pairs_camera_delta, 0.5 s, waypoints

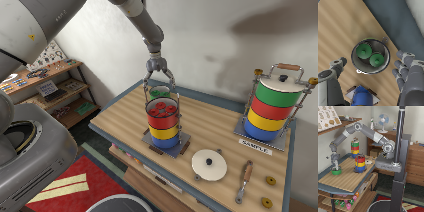R 1 -120 898, 11 78 61, 98 -19 7, 138, tips 0 -82 176, 30 79 178, 0 80 178, -30 79 178. Base. Camera 582, -11 -78 -62

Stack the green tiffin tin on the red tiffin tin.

position x=+3 y=+17 z=+12 rotation rx=+0.4 ry=+0.0 rz=-0.2 grip=-1 thumb thumb_x=+0 thumb_y=+0 thumb_z=+0 index index_x=+0 index_y=+0 index_z=+1 middle middle_x=+0 middle_y=+0 middle_z=+0 ring ring_x=+0 ring_y=+0 ring_z=+0 | base forward=+0 left=+0 turn_left=+0.0
